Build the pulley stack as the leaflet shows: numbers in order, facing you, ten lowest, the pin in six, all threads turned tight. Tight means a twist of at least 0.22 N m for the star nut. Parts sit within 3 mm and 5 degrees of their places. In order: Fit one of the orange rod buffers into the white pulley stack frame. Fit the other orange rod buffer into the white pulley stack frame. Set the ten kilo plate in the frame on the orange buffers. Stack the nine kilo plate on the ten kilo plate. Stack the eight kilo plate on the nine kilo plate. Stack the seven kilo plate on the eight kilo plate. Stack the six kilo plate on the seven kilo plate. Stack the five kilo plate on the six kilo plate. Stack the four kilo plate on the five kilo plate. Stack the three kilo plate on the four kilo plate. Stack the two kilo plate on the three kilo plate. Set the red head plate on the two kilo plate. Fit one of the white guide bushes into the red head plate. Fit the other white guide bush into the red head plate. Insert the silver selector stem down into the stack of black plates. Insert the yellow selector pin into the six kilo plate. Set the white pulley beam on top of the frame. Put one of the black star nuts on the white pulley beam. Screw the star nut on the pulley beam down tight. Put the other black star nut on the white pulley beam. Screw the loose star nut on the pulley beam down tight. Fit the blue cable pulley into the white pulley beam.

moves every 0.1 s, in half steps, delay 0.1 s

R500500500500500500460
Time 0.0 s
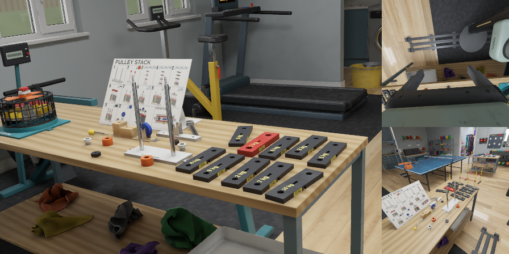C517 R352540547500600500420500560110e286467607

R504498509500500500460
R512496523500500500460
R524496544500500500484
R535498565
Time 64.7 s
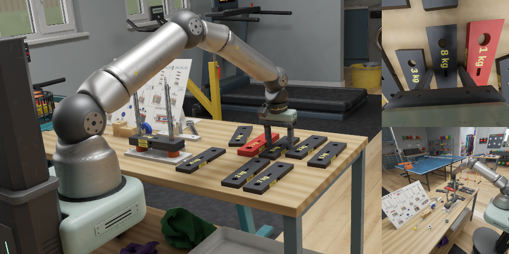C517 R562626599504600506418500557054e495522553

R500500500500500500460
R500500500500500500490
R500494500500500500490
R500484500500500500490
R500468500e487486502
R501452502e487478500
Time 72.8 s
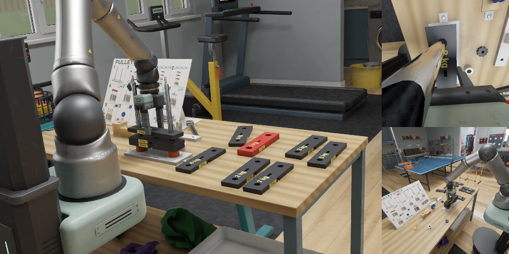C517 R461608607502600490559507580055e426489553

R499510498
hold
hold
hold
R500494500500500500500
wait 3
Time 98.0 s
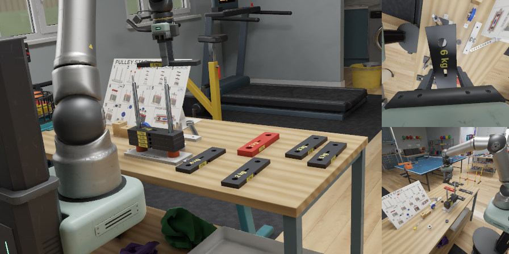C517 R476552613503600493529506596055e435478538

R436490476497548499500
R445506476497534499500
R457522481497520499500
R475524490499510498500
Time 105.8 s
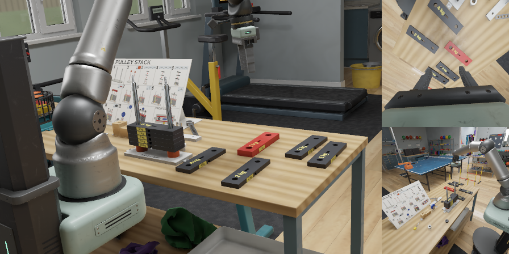C517 R545561588507600498477503597068e466486540

R607548473502464499500
R606554474502462499500
R601560474502460499500
R597568476503460501500
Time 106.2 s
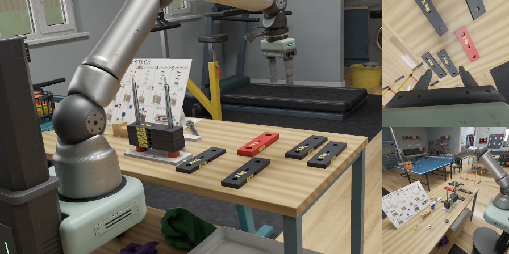C517 R568573582507600501450502587068e485497541

R593574476503460501500
R586584479500460500500
R576590482500462500500
R562598485502468499500
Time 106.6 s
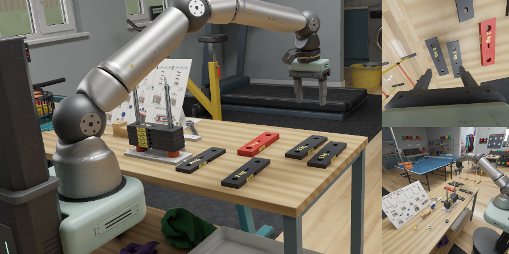C517 R587591577505600504427501568068e503516538

R547600487502474499500
R529588495500484500500
R517574498500492500500
R506548499
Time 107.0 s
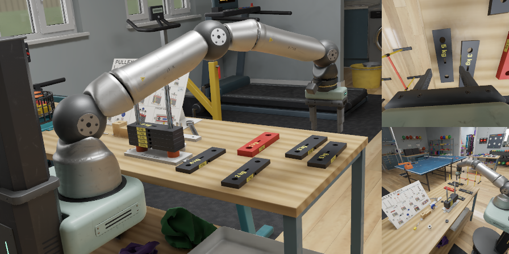C517 R594608575504600505419500558068e511528537

R502530499
hold
R498504501
hold
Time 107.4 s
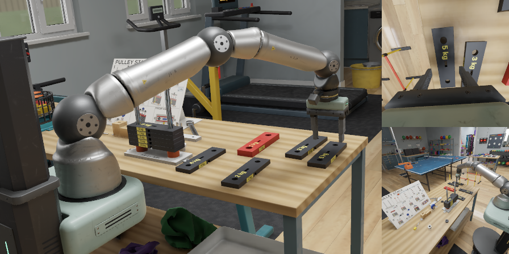C517 R595614575504600505418500557068e512532537

hold
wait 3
R500518500
R500534500
R500546500
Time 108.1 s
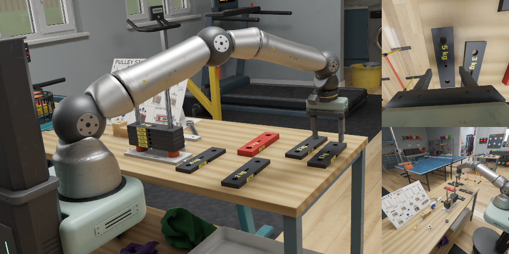C517 R595617575504600505418500558068e512534538

R500546500
R500540500
R500526500
R500512500
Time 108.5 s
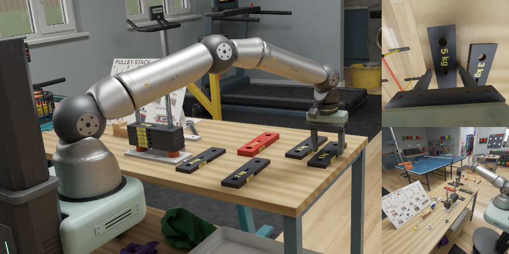C517 R595626575504600505418500558068e514538538

hold
hold
hold
R500500500500498500460
R500500500500498500460
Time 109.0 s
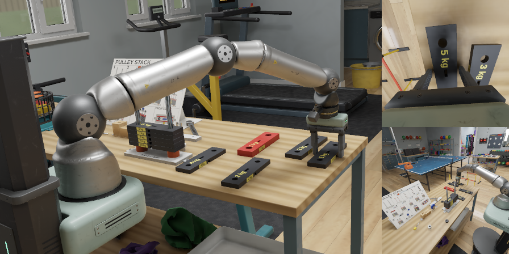C517 R595627575504600505418500557068e514539538

R500500500500500500460
R500500500500500500490
R500490500500500500490
R500474500500500500490
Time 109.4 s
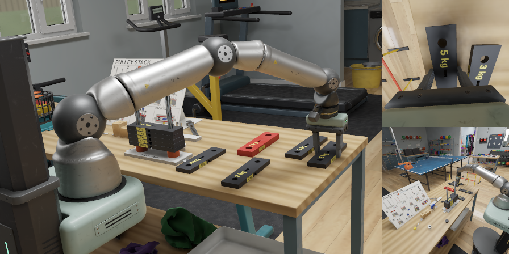C517 R595627575504600505418500557055e514539538

R501458502
R501452502
R500458500
hold
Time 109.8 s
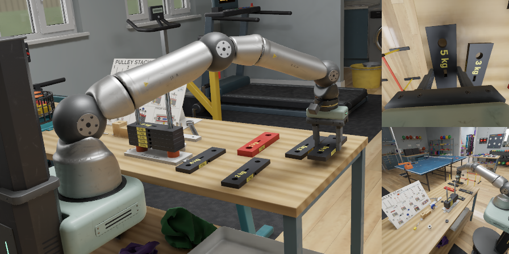C517 R595620575504600505418500557055e513536538

hold
R500494500
hold
hold
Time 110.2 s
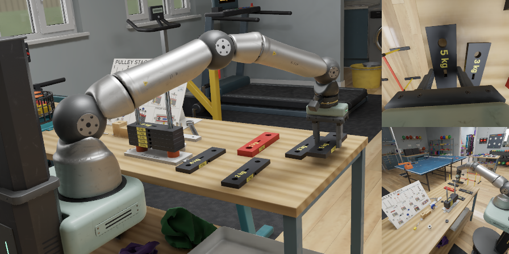C517 R595619575504600505418500557055e513534537

R498476501
R496454500502502499500
R486426503502506499500
R472410507500510500500e465436511
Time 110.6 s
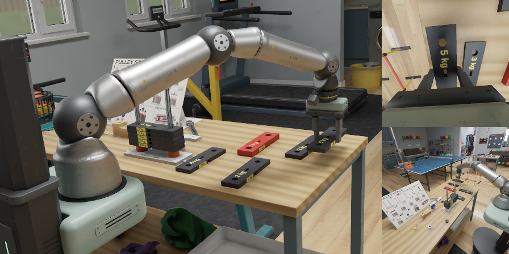C517 R594613575504600506419500558055e512531537

R457398513499518498500e451420518
R443398515499526498500
R432404516500532500500
R426412517498536501500
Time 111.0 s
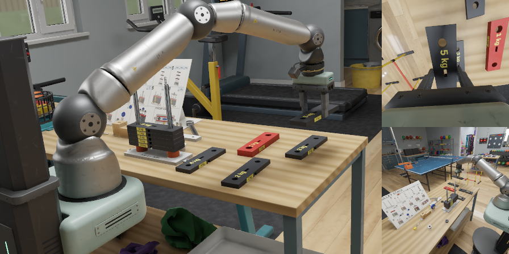C517 R582590579506600505431501573055e498510540

R420418520497536499500
R414422521499536498500
R411426522500536500500
R408430522498536501500
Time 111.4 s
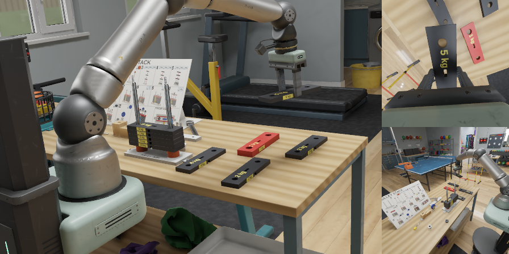C517 R566576582507600502451502587055e485498542

R406436522497534499500
R404440523497534499500
R402442522498534501500
R400446523500534500500
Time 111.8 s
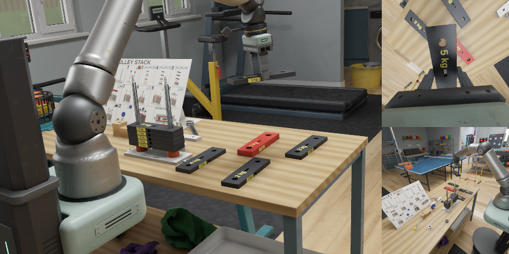C517 R543562588507600498479503598055e464485540

R398448524500534500500
R398450524498534501500
R398454524498534501500
R396458525498534501500
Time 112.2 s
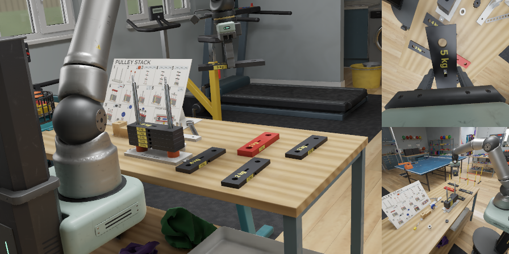C517 R523553593507600496502504600055e454479537

R394462526498536501500
R392466525498538501500e448486486
R389470524498540501500
R389476524498540501500
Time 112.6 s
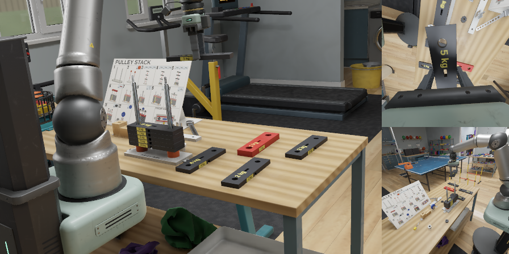C517 R497546599505600493534505594055e439475532

R392484525498538501500
R390492526498532501500
R392506525500524500500
R402520522500514500500
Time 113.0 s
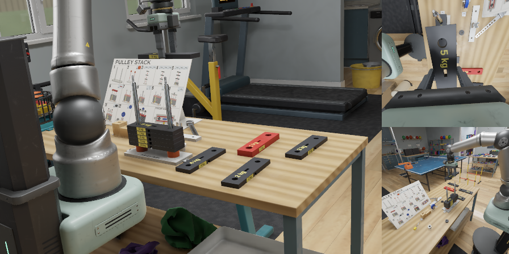C517 R476545604502600491555506583055e433474530

R428534516
R454544510
R478536505
R491520500
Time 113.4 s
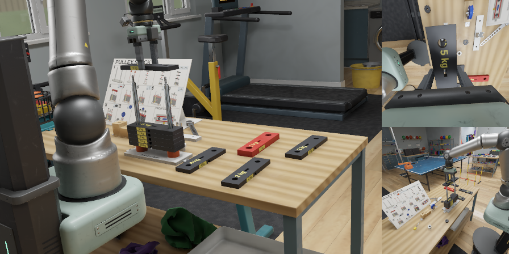C517 R462554607502600491558506581055e428474530

R500506500
hold
R500494500
hold
hold
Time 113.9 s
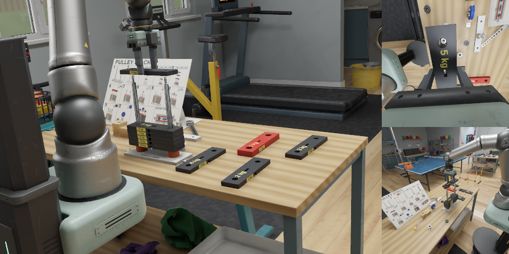C517 R461556607502600491558506581055e428474531

R500498500500502500500
R500502500
R501504497
R501504497
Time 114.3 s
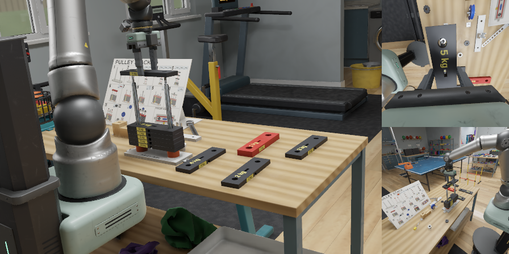C517 R461558607502600491559506580055e428474531

R500504500
R500504500
R499504498
R499504498
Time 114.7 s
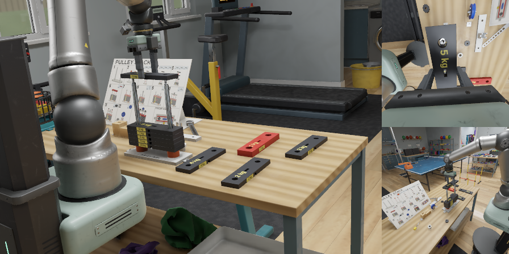C517 R461560607502600491559506580055e428475532

R500504500
R500502500
R500502500
R500504500
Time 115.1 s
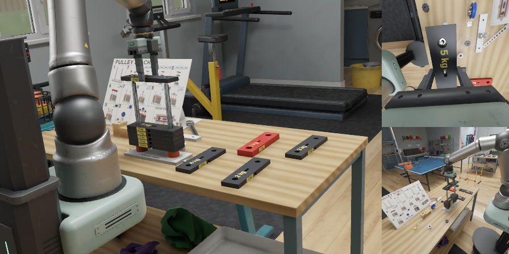C517 R461562607502600491559506580055e428475532

R500504500
R499504498
R499504498
R500504500
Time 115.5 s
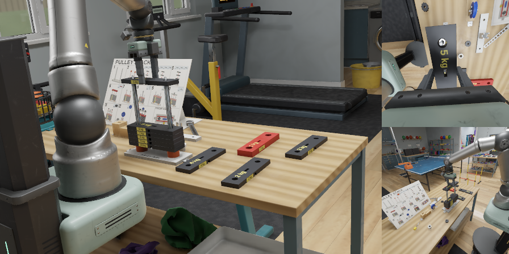C517 R461565607502600491559506580055e428475533

hold
hold
hold
R499510498
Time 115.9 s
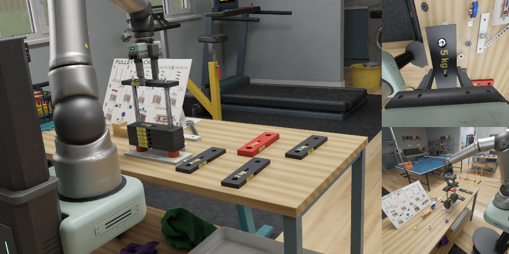C517 R461565607502600491559506580055e428476533

R496530497
R496548497
R499558498
R498564496
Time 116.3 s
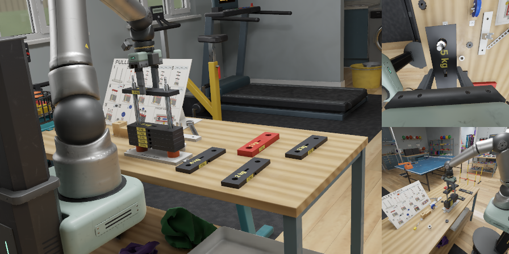C517 R461576607502600492559505580055e427478537

R499566498e490522534
R499566498
R499562498
R499552498
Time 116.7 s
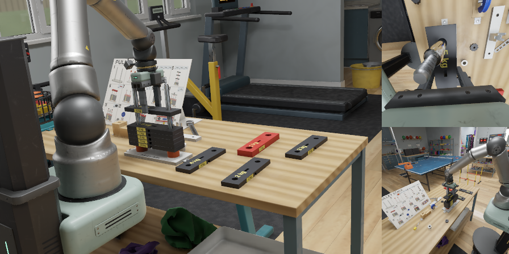C517 R461590607502600491559506580055e426481543

R499540498
R499526498
R499514498
hold
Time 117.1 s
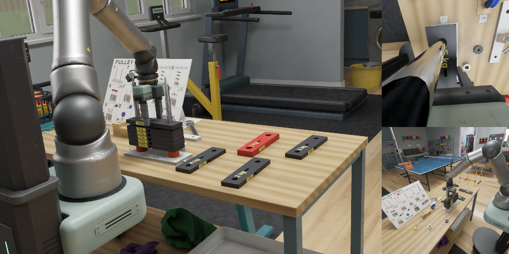C517 R461599607502600491559506580055e426485549

R499496498
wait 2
R499502498500498500513
R499500498
R499500498498500501500
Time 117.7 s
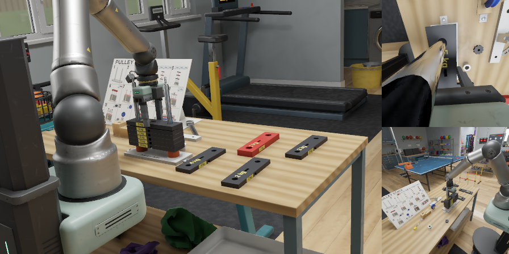C517 R461600606502600492559505581068e426485548

hold
hold
R500500500
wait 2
R500482500
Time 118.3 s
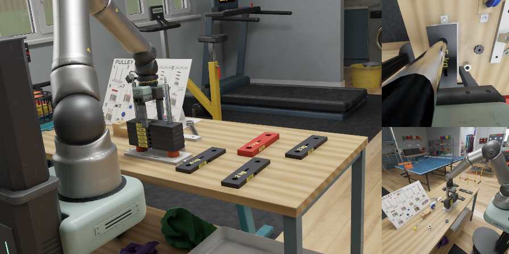C517 R461600606502600491559506581068e426485549

R501460502
R501440502
R504430503
R504424503
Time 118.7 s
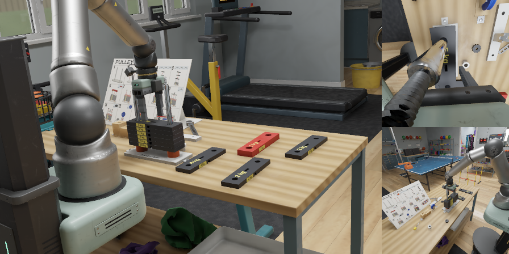C517 R461590607502600491559506581068e426481543

R501424502
R502424504
R502424504
R502424504
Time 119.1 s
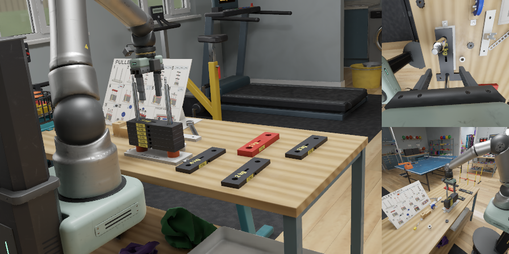C517 R461575607502600491559506581068e427478538

R503424501
R506424499
R515428495
R546446472500498500500
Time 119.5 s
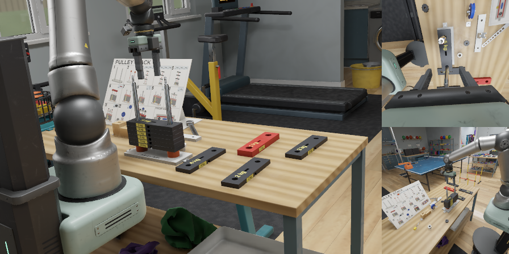C517 R462558607502600491559506581068e428475532

R580466449500492500500
R596484436501476502500
R598500433503458501500
R599512435502446499500
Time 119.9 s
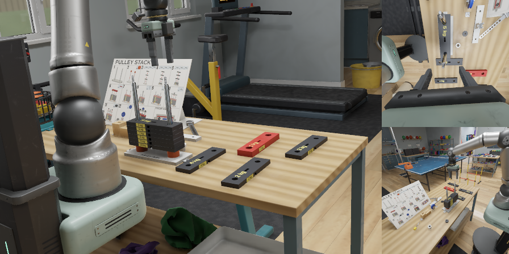C517 R480550596502600492548506588068e435471523

R599520435502440499500
R595532439503436501500
R592540438503436501500
R585552442502436499500
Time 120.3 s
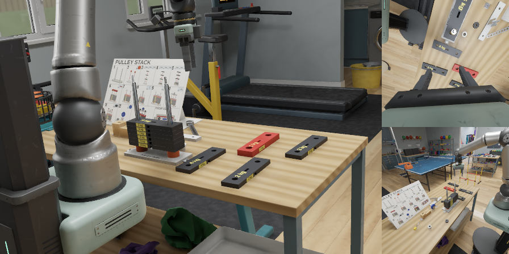C517 R501555582504600497504503600068e442470519

R579564447502436499500
R568578457502436499500e532512529
R552588470502436499500
R515596495502438499500
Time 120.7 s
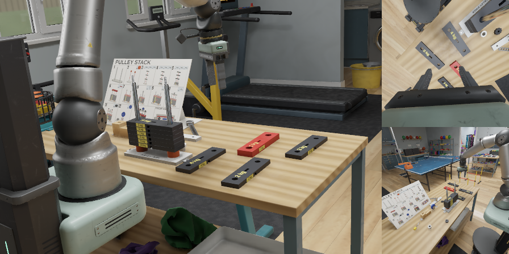C517 R517571571505600501457502590068e450472524

R478596518503444501500
R446590540502456499500
R432582552502468499500
R430578553502476499500
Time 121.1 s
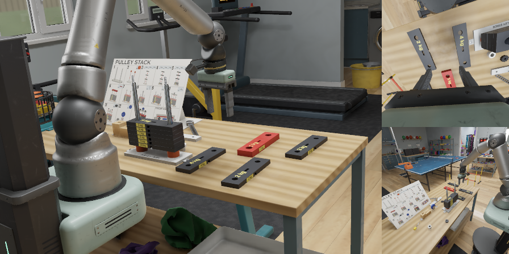C517 R511591577504600504427500568068e453477532

R440580546502484499500
R456576533502492499500
R474564520502496499500
R488546508
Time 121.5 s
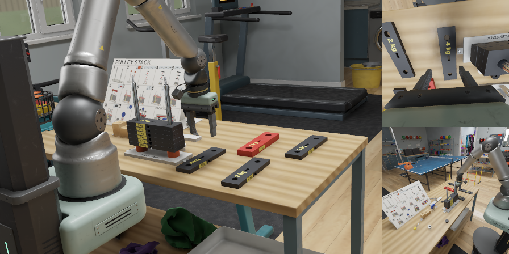C517 R500606585504600505420500560068e453481540

R496530502
R498514501
hold
hold
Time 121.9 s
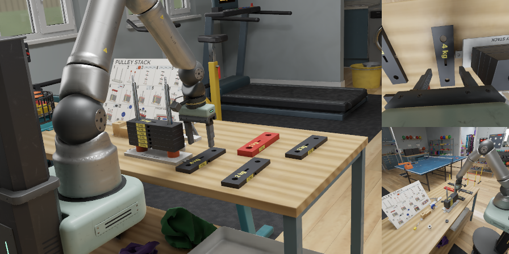C517 R499614586505600506420500560068e455484544

hold
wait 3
R500516500
R500534500
R500546500
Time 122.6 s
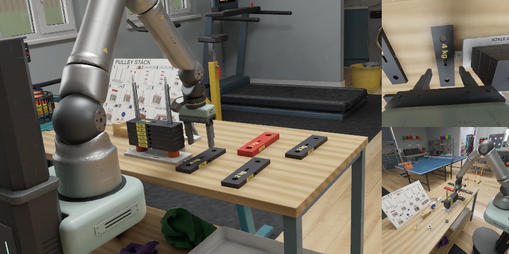C517 R498616586504600506420500560068e456486546

R500548500
R501538502
R500526500
R499512498
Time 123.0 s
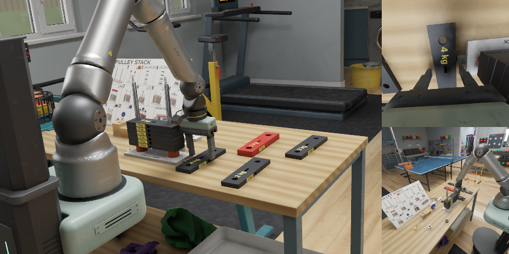C517 R499624586505600506420500560068e460490549

R500504500
hold
hold
R500500500501500502460
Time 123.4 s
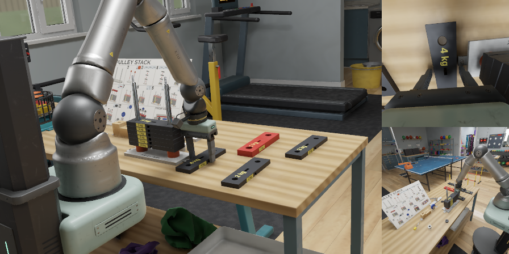C517 R499626586505600506420500560068e460491550

R500498500501500502460
R502498499500500500460
R502498499500500500490
R502496499500500500490
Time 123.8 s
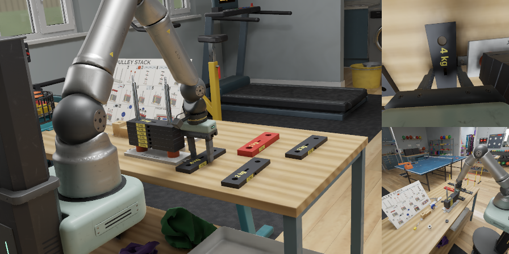C517 R498626586504600506420500560055e461491550

R502484499500500500490
R500470500
R500454500
R498442501e470476479
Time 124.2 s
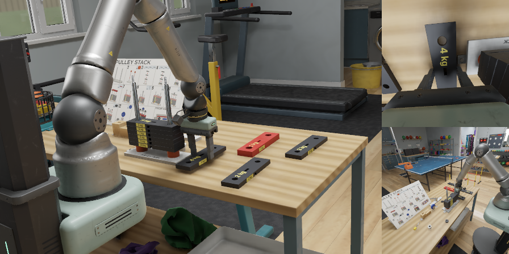C517 R499623586504600506420500560055e460489549

R499448503
R500462500
R502480499
hold
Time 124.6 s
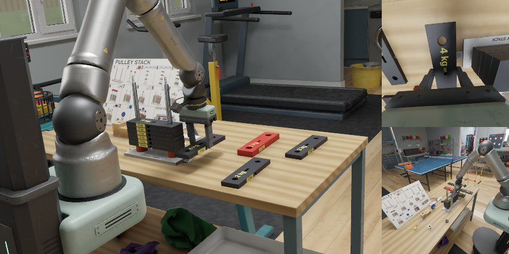C517 R499614586504600506420500560055e455485545

hold
hold
R499478498
R500456500
